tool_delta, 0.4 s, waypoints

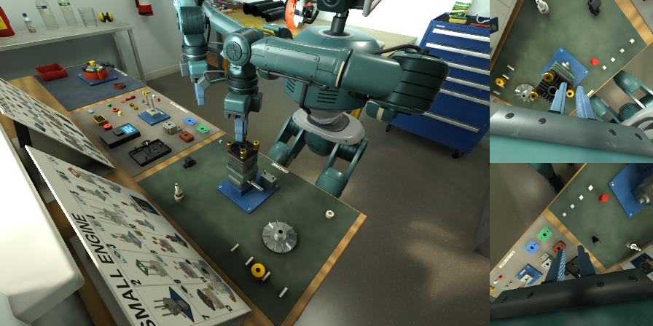R -129 342 678, 0 100 0, 29 0 -96, 25. L -1 351 506, 0 100 0, 28 0 96, 19. Base. Camera 528, 1 67 75, 100 -2 0

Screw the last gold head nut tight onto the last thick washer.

R500500500 L490493500500500500499 B500500500
